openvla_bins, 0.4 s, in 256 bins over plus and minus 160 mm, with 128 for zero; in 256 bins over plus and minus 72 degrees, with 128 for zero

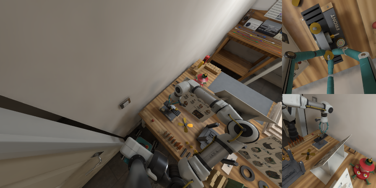R 290 94 920, 0 46 89, -98 -18 10, 18, tips 0 -16 198, 14 6 199, -9 11 199. Base. Camera 1023, 0 -47 -88

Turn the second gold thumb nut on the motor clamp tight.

128 128 128 128 129 130 40 128 128 129 128 128 128 128 128 128 128 128 128
